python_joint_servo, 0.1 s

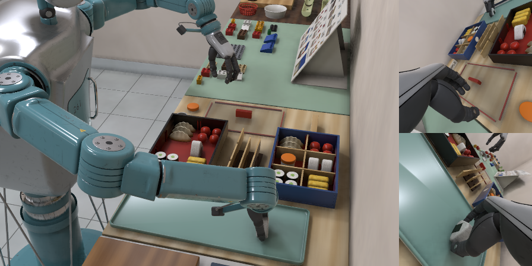R joints 100 43 -103 55 135 -62 -93, 634 -297 823, 17 -1 -98, 5 100 0, 30, tips 15 15 125, 15 76 125, 6 44 69. L joints 97 68 -81 112 87 -57 5, 529 259 911, 0 0 -100, -77 64 0, 40, tips 15 -20 124, 21 -74 125, 4 -74 125. Torso joints 202. Base. Camera 550 -1079 1590, -6 83 -55, 100 6 -1
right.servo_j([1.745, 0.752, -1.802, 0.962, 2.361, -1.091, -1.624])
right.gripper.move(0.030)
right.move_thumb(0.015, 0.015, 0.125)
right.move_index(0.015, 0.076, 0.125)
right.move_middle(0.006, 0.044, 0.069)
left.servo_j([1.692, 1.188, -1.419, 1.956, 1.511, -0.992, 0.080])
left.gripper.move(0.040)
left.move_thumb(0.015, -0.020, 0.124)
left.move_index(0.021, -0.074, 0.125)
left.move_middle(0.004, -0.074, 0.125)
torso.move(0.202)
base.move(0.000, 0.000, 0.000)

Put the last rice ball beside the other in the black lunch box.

right.servo_j([1.774, 0.764, -1.797, 0.988, 2.348, -1.106, -1.592])
right.gripper.move(0.015)
right.move_thumb(0.016, 0.018, 0.124)
right.move_index(0.016, 0.072, 0.125)
right.move_middle(0.006, 0.043, 0.069)
left.servo_j([1.692, 1.189, -1.419, 1.957, 1.511, -0.992, 0.080])
left.move_thumb(0.015, -0.019, 0.124)
